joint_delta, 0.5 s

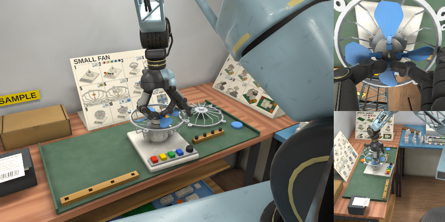R joints -22 45 -28 104 26 42 61, 706 -2 131, -6 -5 -100, 16 -99 4, 5, tips 0 -17 158, 30 107 171, 0 12 160, -30 102 173. Torso joints 572. Camera -49 235 566, 84 -29 -46, -32 -95 1

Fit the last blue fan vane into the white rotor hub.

R506500509501490492471495t500502499i500511492m500498499r500511494
